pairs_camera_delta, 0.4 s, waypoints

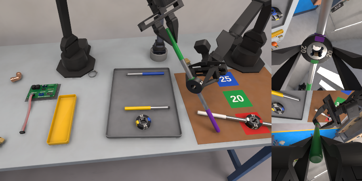R 122 -161 577, 51 82 25, 85 -53 5, 15. L 213 -23 632, -62 58 -52, 65 1 -76, 59. Camera 647, -2 -66 -75

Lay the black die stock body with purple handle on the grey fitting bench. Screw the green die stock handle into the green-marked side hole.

R: position x=-3 y=+2 z=+0 rotation rx=+24.5 ry=+40.5 rz=+13.3 grip=-10 | L: position x=+0 y=+0 z=+0 rotation rx=+0.3 ry=-0.3 rz=+0.1 grip=-10
